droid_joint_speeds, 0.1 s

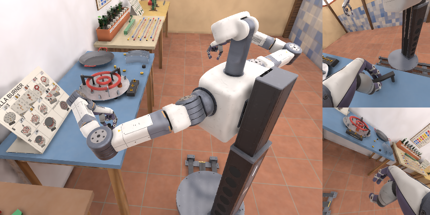R joints 96 99 -78 121 97 -69 3, 420 -410 219, 0 0 -100, 94 34 0, 34, tips 15 22 124, 24 71 125, 6 71 125, -10 40 66, -22 40 60. L joints 58 65 -57 79 116 -102 -74, 445 390 71, -31 3 -95, 9 100 0, 10, tips 15 -33 125, 24 -57 126, 6 -60 125, -10 -40 66, -21 -39 59. Torso joints 623. Base. Camera -308 699 819, 59 -51 -63, -66 -75 -1

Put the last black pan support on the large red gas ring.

[0.00, 0.00, 0.00, 0.00, 0.00, 0.00, 0.00, 0.64, 0.000, 0.000, 0.000, 0.000, 0.000, 0.000, 0.000, 0.000, 0.000, 0.000, 0.000, 0.000, 0.000, 0.000, 0.000, 0.00, 0.00, 0.00, 0.00, 0.00, 0.00, 0.00, 0.93, 0.000, 0.000, 0.000, 0.000, 0.000, 0.000, 0.000, 0.015, 0.000, 0.000, 0.000, 0.000, 0.000, 0.000, 0.000, 0.000, 0.000, 0.000, 0.00]
